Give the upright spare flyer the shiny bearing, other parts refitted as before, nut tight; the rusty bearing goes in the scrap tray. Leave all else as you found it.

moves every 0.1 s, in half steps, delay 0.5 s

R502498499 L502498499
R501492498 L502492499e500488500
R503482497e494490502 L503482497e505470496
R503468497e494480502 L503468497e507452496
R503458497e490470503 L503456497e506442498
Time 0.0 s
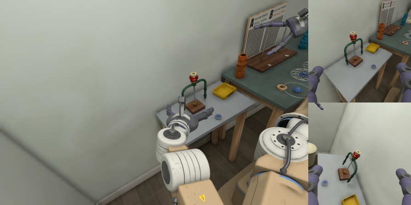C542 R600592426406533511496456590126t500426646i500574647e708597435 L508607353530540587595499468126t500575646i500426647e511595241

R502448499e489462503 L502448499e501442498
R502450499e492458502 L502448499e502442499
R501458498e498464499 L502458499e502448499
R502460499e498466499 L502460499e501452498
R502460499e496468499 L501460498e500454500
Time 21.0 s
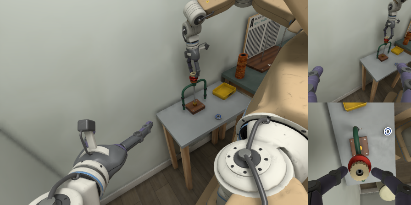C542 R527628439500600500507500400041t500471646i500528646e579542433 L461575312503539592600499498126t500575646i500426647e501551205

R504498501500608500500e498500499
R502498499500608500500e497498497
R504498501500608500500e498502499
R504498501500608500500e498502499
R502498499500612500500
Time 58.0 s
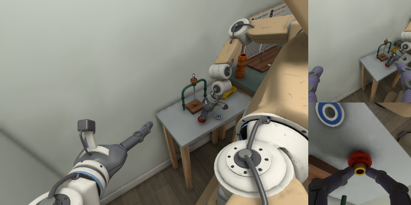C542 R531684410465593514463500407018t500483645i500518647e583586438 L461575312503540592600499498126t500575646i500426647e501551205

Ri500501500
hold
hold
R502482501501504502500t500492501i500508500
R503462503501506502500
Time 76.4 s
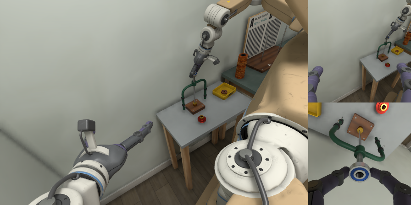C542 R527629438471593522439500421030t500476645i500523645e594546442 L461575312503540592600499498126t500575646i500426647e500551205

hold
R504514499
R504524499
R504528499
R504528499
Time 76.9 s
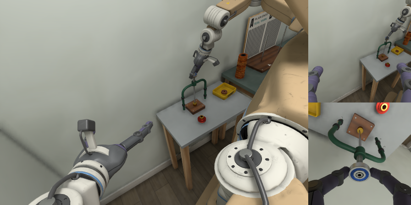C542 R527631438471593522439500421030t500476645i500523645e593547442 L461575312503539592600499498126t500575646i500426647e500551205

R506530498
R506528498
R504528499
R504526499
hold
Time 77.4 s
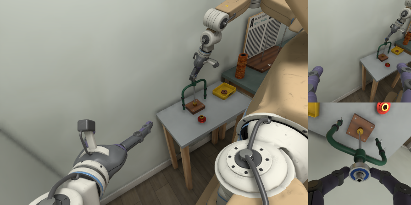C542 R527634438471593522439500421030t500476645i500523645e593549443 L461575312503539592600499498126t500575646i500426647e500551205

R506510498
hold
hold
R504502499t500530486i500457477
R504498499t500521492i500469487
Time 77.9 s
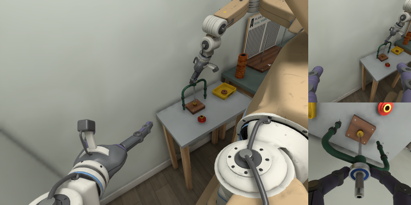C542 R527639438471593522439500421030t500476645i500523645e592553443 L461575312503540592600499498126t500575646i500426647e500551205

R504498499t500507498i500489497
Rt500499500i500501500
Rt500497500i500502500
Rt500496500i500504500
Rt500492500i500508500
Ri500508500
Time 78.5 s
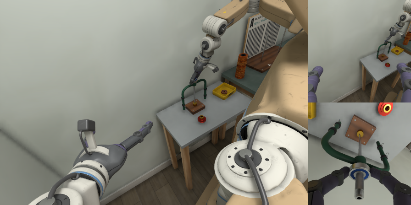C542 R527639438471593522439500421031t500476645i500524646e592553443 L461575312503540592600499498126t500575646i500426647e500551205

Rt500496501i500505501
hold
hold
R517492487500498500500
R531488472500494500500t500505500i500495500e513484500
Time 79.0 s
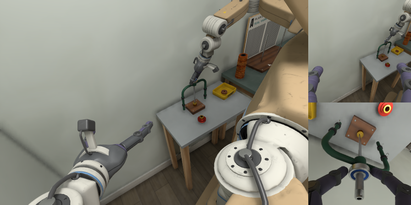C542 R527640438471593522439500421045t500469645i500530646e592553443 L461575312503540592600499498126t500575646i500426647e501551205

R542496452502490499500
R546516436500488500500t500505500i500494500
R534544431501486502500t500502499i500497499
R521570429500484500500t500506499i500492498
R504586436500484500500t500503499i500496499
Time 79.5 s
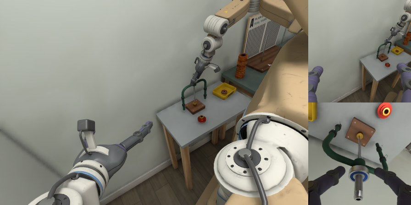C542 R530638435471593521440500420049t500467646i500533647e594551443 L461575312503540592600499498126t500575646i500426647e501551205

R497592447500484500500t500506499i500491498e455574488
R491590457501484502500t500499501i500502501e467574487
R488584468501486502500t500498501i500503501e480572489
R490566480501490502500e492558494
R493542492499492502500e502538493
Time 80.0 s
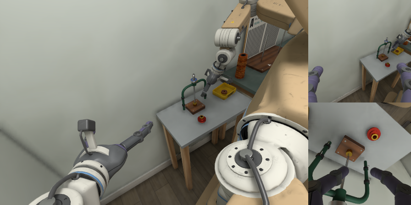C542 R537653417468593518452501412033t500475645i500524646e586561442 L461575312503540592600499498126t500575646i500426647e500551205

R499520498
hold
hold
hold
R501498502
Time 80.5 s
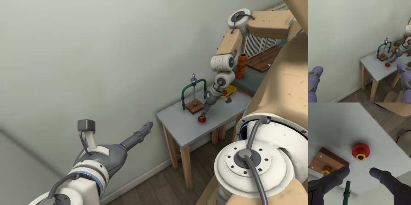C542 R534672409466593515461501408035t500474646i500525646e581576439 L461575312503540592600499498126t500575646i500426647e501551205

R501500502
R497508503
R493518504
R492528502
R496530501t500505500i500496500
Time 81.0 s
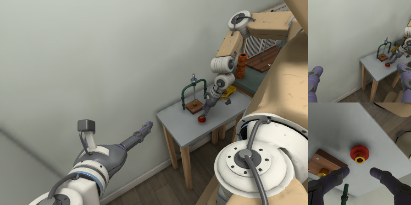C542 R533674410465593514463500407035t500474646i500526646e582578439 L461575312503539592600499498126t500575646i500426647e501551205

R501528502
R502524501t500505500i500496500
R504514499t500505500i500496500
Rt500505500i500496500
Rt500505500i500496500
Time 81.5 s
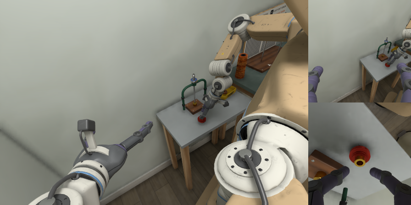C542 R531679410465593514463500407035t500474646i500526646e581581439 L461575312503540592600499498126t500575646i500426647e501551205

Rt500505500i500496500
Rt500502499i500497499
Rt500504498i500492497
R502494501t500507497i500487495
R502478501502502499500t500508497
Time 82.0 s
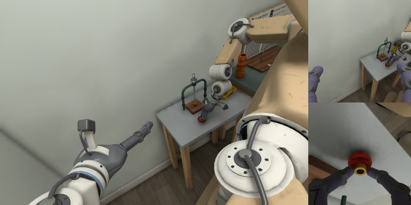C542 R531684410465593514463500407021t500482646i500520646e582585438 L461575312503540592600499498126t500575646i500426647e501551205

R500456500500506500500t500509497i500487496
R501428502500508500500i500488496e486448502
R502408506500510500500e487430504
R500396513500510500500e492418502
R499392517500512500500e500414500
R499390523501512498500
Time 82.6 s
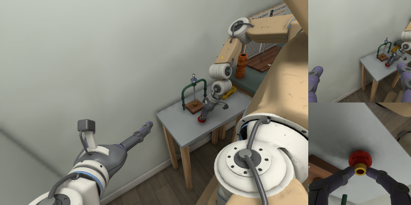C542 R531680410465593515461500408018t500484646i500518646e581582438 L461575312503540592600499498126t500575646i500426647e501551205

R498392530501512498500
R496398537500512500500
R495400545500512500500
R494406558500512500500e542438500
R493414567500512500500e542436494
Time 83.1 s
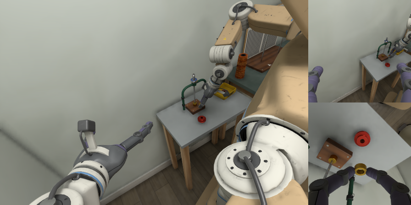C542 R531658413466592517454499411018t500484646i500518646e580565439 L461575312503540592600499498126t500575646i500426647e501552205

R492438571500510500500e534456496
R492464565500508500500
R495492547502506499500
R499512523502504499500
R502512508
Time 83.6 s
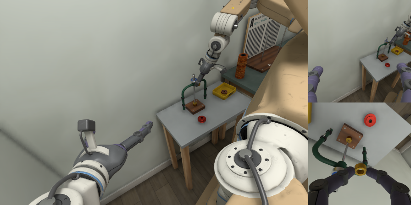C542 R529630424468593521444500417018t500484646i500518646e589545440 L461575312503539592600499498126t500575646i500426647e501551205

R504504501
hold
hold
R502504499
R500508500
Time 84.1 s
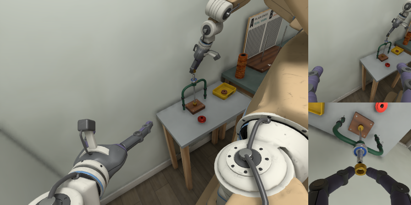C542 R527623439471593523438500421018t500484646i500518646e595541441 L461575313503540592600499498126t500575646i500426647e501551205

R501510502
R502512501
R504518499
R504522499
R504524499
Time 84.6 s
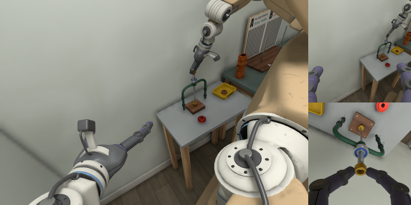C542 R527625439471593524438501421018t500484646i500518646e594542441 L461575312503539592600499498126t500575646i500426647e501551205

R504524499
R502522499
R502520499t500506498i500491497
R504512499t500502499i500497499
Rt500499500i500501500
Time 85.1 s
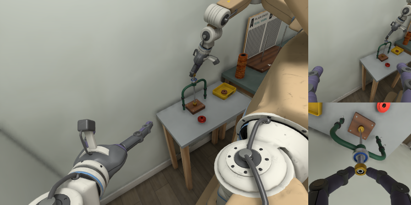C542 R527630439471593524438501421018t500484646i500518646e593546442 L461575312503540592600499498126t500575646i500426647e501551205

Rt500497500i500503500
Rt500496500i500506500
R502498501t500490500i500510501
Rt500492500i500510501
Rt500496500i500505501
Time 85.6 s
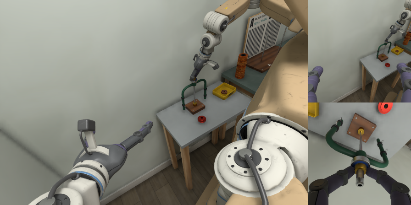C542 R527635439471593524438501421018t500484646i500518646e592548442 L461575312503540592600499498126t500575646i500426647e501551205

Ri500499500
hold
hold
hold
R513496488501498502500t500494500i500505500
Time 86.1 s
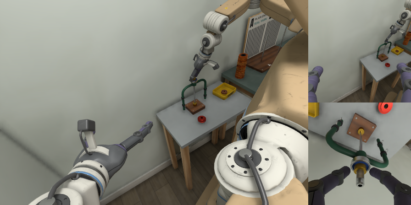C542 R527635439471593524438501421036t500474646i500527647e592549442 L461575312503540592600499498126t500575646i500426647e501551205

R526496476501496502500t500488500i500512500
R532514459501492502500t500489500e504498501
R533536444501488502500e492514500
R526556440501488502500
R519572444501486502500
R511580447501486502500
R507580452501486502500
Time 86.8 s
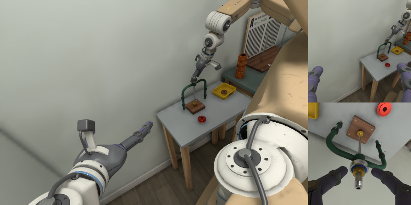C542 R530635435469592523440500420051t500466646i500533647e594548443 L461575312503539592600499498126t500575646i500426647e501551205

R505586453501486504500e470572490
R502586458501486504500
R500580465501488502500
R498572473501490502500
R497556484499492502500
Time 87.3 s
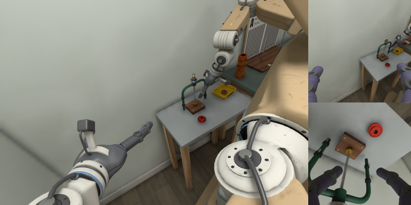C542 R535651421466592521449500414060t500462646i500538647e587559443 L461575312503540592600499498126t500575646i500426647e500551205

R498536494499494502500
R500516500
hold
hold
hold
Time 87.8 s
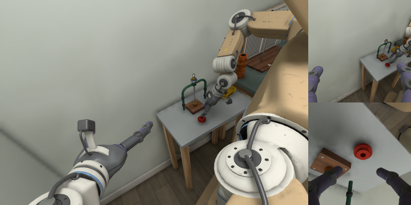C542 R534674410462591517460501408060t500462646i500538647e582578440 L461575312503540592600499498126t500575646i500426647e501551205

R496508501
R490520503
R492528502
R497528503t500505500i500495500e511532497
R501528502501500502500
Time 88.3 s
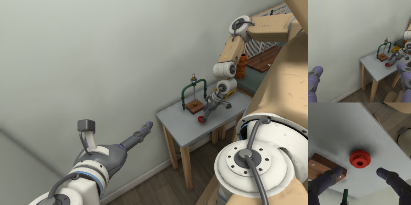C542 R534680409461591516462500407060t500462646i500538647e583583439 L461575312503540592600499498126t500575646i500426647e501551205

R502524501t500505500i500495500
R502512499t500505500i500495500
Rt500505500i500495500
Rt500506500i500495500
Rt500501500i500499500
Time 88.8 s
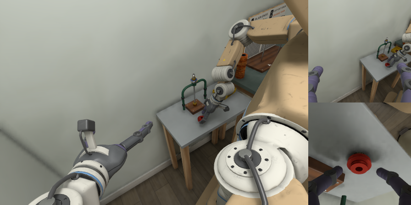C542 R532686410461591516462500407058t500463646i500537647e584588438 L461575312503540592600499498126t500575646i500426647e500551205

R502498501t500505499i500493499
Rt500509497i500486496
R502494501t500512496i500482495
R502480499500502500500t500511497
R502460499500504500500t500512497i500482495
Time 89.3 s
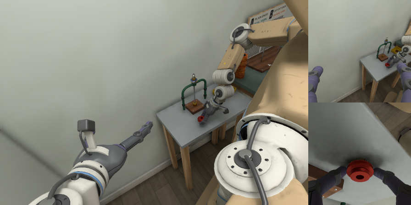C542 R532689410460590516462500407044t500470647i500531647e585591438 L461575312503539592600499498126t500575646i500426647e501551205

R501436502500506500500
R501416504500508500500
R500406508500510500500e481432508
R500400513500510500500
R501398516501510498500
R500396521501512498500
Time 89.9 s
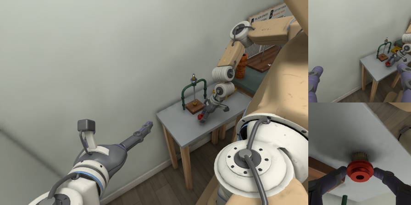C542 R532683410461590517460500408042t500471646i500530646e585589438 L461575312503539592600499498126t500575646i500426647e501551205

R497400526500512500500
R495400533500510500500e516406497
R495402539500510500500e526404496
R495408545500510500500e534422496
R494416556500510500500
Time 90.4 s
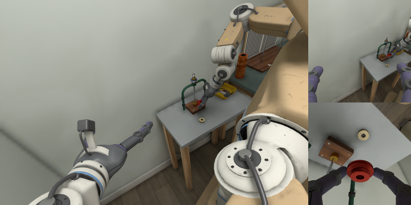C542 R531657413462590520453500412042t500471646i500530646e582571440 L461575312503539592600499498126t500575646i500426647e501551205

R492424563500510500500
R492448563500510500500
R492474557
R497498539502504499500
R501514518502504499500
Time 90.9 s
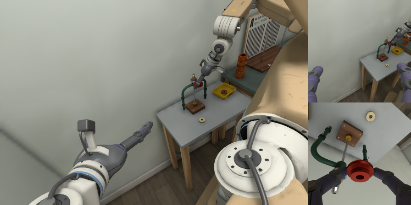C542 R529629426464590524443500418042t500471646i500530646e591545441 L461575312503539592600499498126t500575646i500426647e501551205

R502512506
hold
hold
hold
R502502501
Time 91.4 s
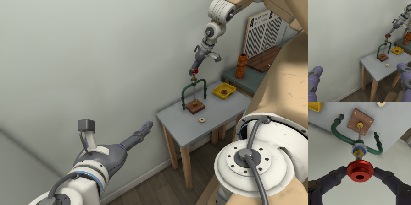C542 R527624438467591526439500421042t500471646i500530646e596543442 L461575313503540592600499498126t500575646i500426647e500551205

R502508501
R502512501
R504512499
R504516499
R504522499
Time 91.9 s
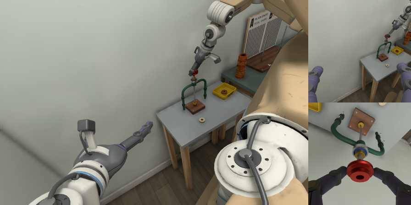C542 R527625438467590527439500421042t500471646i500530646e595545442 L461575312503539592600499498126t500575646i500426647e501551205

R504524501
R504524501t500509498i500487497
R502514499t500503499i500496499
Rt500499500i500501500
Rt500497500i500503500
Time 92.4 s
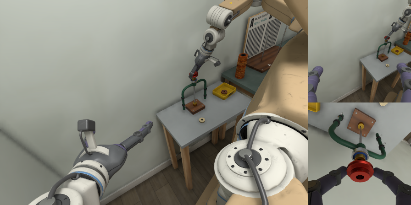C542 R527630438467590527438500421042t500471646i500530646e595547443 L461575312503540592600499498126t500575646i500426647e501551205

Rt500495500i500505500
Rt500491500i500509500
Rt500493500i500506500
Rt500496500
hold
hold
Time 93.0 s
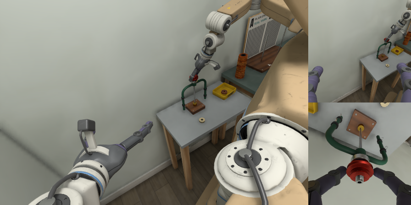C542 R527634438467590527439500421046t500469646i500531646e594550443 L461575312503540592600499498126t500575646i500426647e501551205

R514496490498498499500
R524496476496496495500
R530514460493492490500
R528540446491490484500t500505500i500495500e475510495
R519562444490488482500e460524491
R509576445489486483500t500505500e453540489
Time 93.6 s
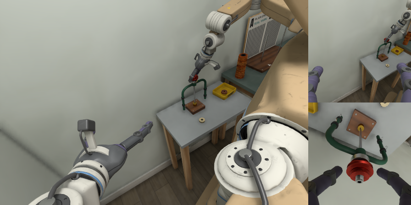C542 R527634438467591526439500421061t500461646i500538646e594550444 L461575312503540592600499498126t500575646i500426647e501551205

R502584451488486481500t500501500i500499500
R499586454488486481500t500504499i500494499
R498588457489486483500t500502500i500497500
R495586462489488483500t500504500i500494500
R495582468491488484500t500500501i500500501
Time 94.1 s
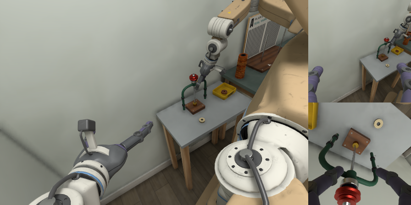C542 R533644425476596517446502416053t500465646i500535646e587555442 L461575312503540592600499498126t500575646i500426647e500551205

R494578473492488486500
R495558485493492492500t500499500
R500536494496496495500
R501516498
R502502499
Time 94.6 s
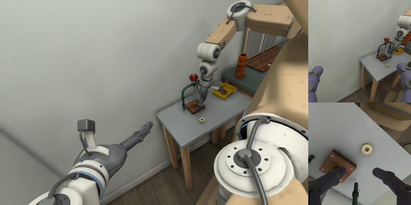C542 R532669414493600504457501410044t500469646i500530646e573572435 L461575312503540592600499498126t500575646i500426647e501551205

hold
hold
R502510501e494502495
R502524501
R502530499
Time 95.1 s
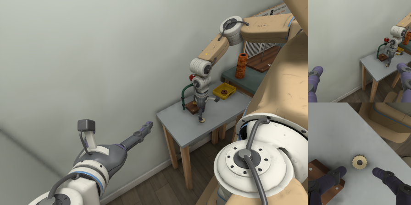C542 R531681410500600500462500407046t500469646i500531647e569579431 L461575312503540592600499498126t500575646i500426647e501551205

R504530499t500505500i500495500
R504528501
R502524501t500505500i500495500
R502512499t500505500i500495500
Rt500505500i500495500
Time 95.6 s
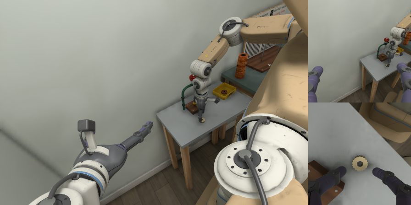C542 R531683410500600500462500407046t500469646i500531647e569580430 L461575312503540592600499498126t500575646i500426647e501551205

Rt500505500i500495500
Rt500501500i500498500
Rt500505498i500491497
Rt500510496i500483494
R502496499498498501500t500513495i500480492
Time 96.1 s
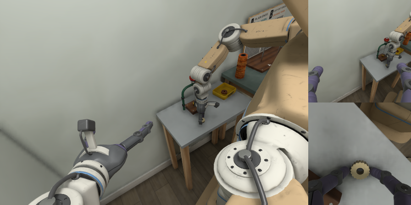C542 R531690410500600500462500407034t500475646i500525647e568585428 L461575312503540592600499498126t500575646i500426647e501551205

R502480499498492501500i500481493
R502460501500486500500t500513496i500480493
R502438501500476500500
R502420501500468500500
R505410503500464500500e506426513
R505406503500464500500
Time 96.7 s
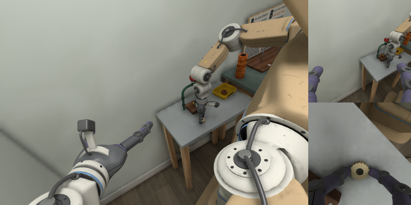C542 R531689410500600499465499406028t500478645i500522646e569584429 L461575312503540592600499498126t500575646i500426647e501551205

R506406505499464498500
R504406507499464498500
R505406509500462500500
R505408511500464500500
R503408518499464498500
